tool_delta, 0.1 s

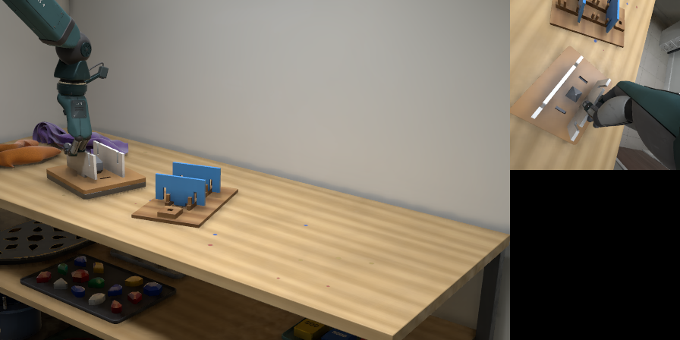R -403 520 1745, -37 82 43, 40 56 -72, 0, tips 40 60 113, 20 44 117, 5 41 112. Base. Camera 602, 1 30 95, 100 -3 0

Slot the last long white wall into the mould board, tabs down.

R502504505500500500500t493497503i500501501m500500500 B500500500
